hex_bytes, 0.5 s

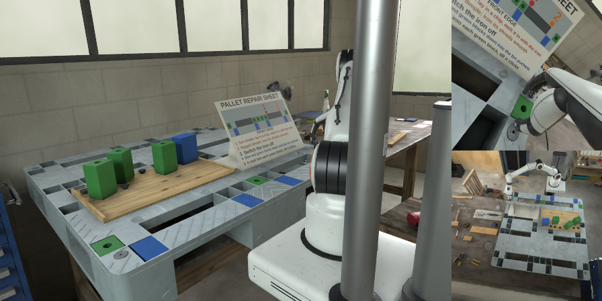R 438 394 1336, 1 100 2, -67 -1 74, 72, tips 22 20 177, 34 113 178, 9 113 178, -14 61 80, -31 59 72. Base. Camera 1396, -2 28 96, 100 6 0

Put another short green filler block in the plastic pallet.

85980F74581C8198025A77F37C37FF7F681E8008008238018037CC87E8107D9880800800800
